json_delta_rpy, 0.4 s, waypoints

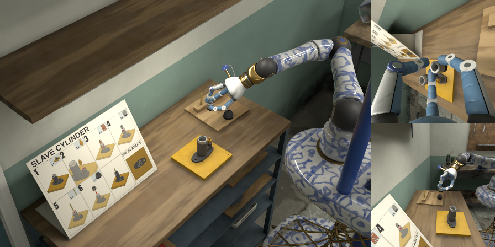R 512 214 171, 49 65 -58, -35 -47 -81, 21, tips 0 -17 144, 18 8 146, -17 7 146. Camera -471 1300 1381, 53 -52 -67, -70 -72 0

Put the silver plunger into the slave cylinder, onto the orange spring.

{"arm": {"position": {"x": -50.4, "y": 84.3, "z": 0.5}, "rotation": {"roll": 0.1, "pitch": 0.2, "yaw": -10.0}, "grip": 0.04, "thumb": {"thumb_x": 0.0, "thumb_y": 0.1, "thumb_z": -0.2}, "index": {"index_x": -7.5, "index_y": -1.6, "index_z": -2.8}, "middle": {"middle_x": 8.0, "middle_y": -1.3, "middle_z": -3.2}}}
